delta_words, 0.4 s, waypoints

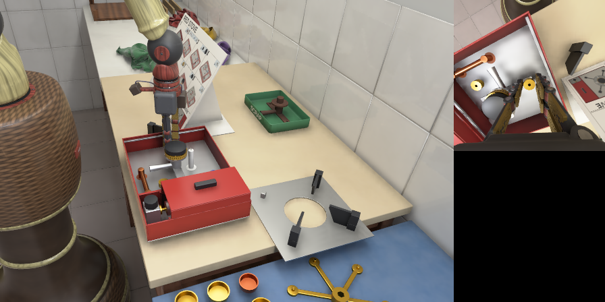R -127 581 823, 0 100 0, 2 0 100, 30. Base. Camera 632, 3 58 81, 100 -5 0

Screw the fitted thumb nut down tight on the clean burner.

R right 0 ccw 20 close 14 B500500500
